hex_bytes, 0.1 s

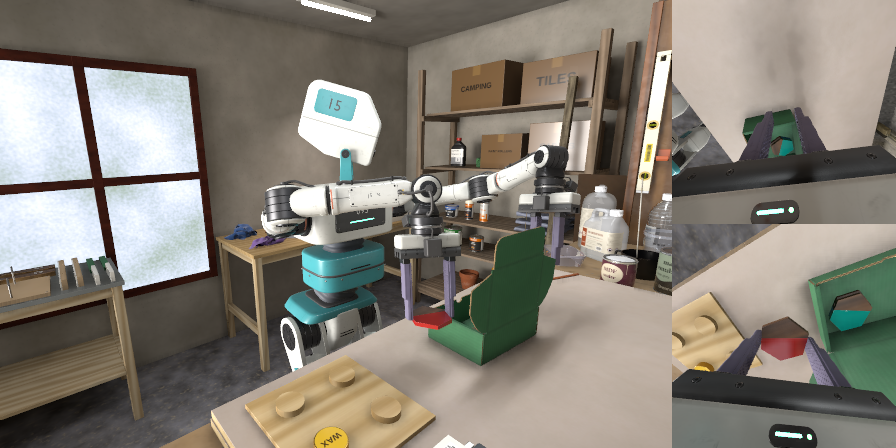R 188 353 698, 1 98 -20, 99 1 11, 77. L 523 299 865, -9 97 -23, 54 -14 -83, 38. Base. Camera 502, -1 22 98, 100 3 0

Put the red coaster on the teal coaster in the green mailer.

8569217EF8098008107AA800800800800800800B3F800800800
